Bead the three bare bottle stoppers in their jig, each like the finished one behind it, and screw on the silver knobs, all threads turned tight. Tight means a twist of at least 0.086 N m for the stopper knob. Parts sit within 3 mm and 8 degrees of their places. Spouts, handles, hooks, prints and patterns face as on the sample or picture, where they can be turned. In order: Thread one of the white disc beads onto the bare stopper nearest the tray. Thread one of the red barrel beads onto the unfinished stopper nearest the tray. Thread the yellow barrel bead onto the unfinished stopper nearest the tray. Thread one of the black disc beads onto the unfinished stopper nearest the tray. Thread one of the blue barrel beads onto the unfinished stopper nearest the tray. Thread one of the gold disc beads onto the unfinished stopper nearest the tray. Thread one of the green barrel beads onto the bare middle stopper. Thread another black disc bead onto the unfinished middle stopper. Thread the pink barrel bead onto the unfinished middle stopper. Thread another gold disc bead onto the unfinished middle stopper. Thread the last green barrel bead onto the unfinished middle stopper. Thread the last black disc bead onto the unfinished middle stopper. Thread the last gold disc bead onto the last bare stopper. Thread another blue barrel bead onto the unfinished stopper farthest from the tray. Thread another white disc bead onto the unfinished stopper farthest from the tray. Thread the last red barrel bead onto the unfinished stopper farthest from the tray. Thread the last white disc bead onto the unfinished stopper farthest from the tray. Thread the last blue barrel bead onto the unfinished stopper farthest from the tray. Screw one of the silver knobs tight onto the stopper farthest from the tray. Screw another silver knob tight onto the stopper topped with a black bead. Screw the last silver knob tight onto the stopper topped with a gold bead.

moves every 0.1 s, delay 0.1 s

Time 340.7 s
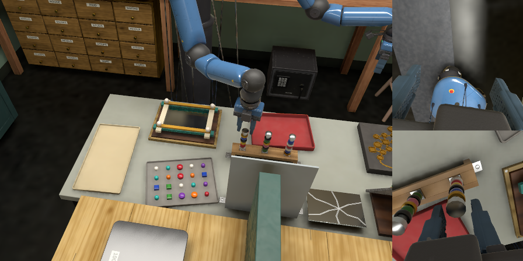C547 R547732466500600500406500533036e505695532 L703730560500600500460500409094e632680595

R510491545495493496500
R509490552495492495500
R507493552496493496540
R505499549498493497540
R504504539500494499540
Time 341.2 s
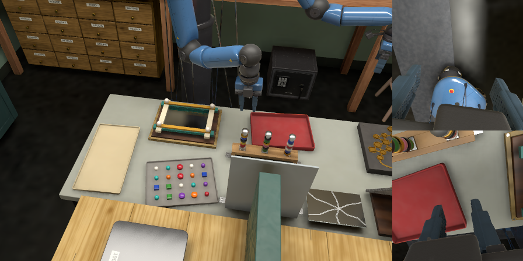C547 R551728491508599492403510521036e497701549 L703730560500600500460500409094e632680595

R504506526501497501540
R503505514501499501540
R502503506501499500540
R501501503501499500532
R500501502500500500500
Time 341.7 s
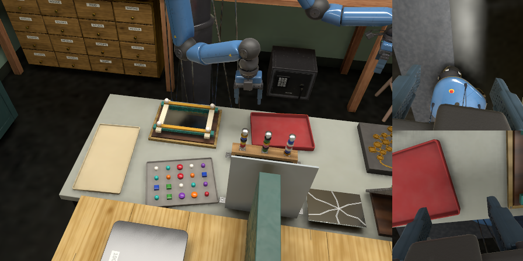C547 R553730501508599493402509516076e493702555 L703730560500600500460500409094e632680595

hold
hold
hold
hold
hold
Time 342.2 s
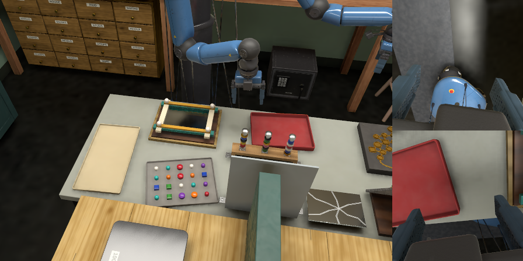C547 R552730501509599493402510516094e493702556 L703730560500600500460500409094e632680595

hold
hold
hold
hold
hold
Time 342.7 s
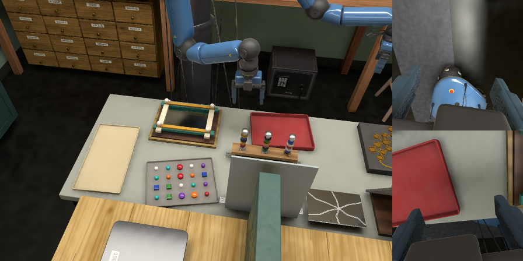C547 R552730501508599493402510516094e493702556 L703730560500600500460500409094e632680595

done
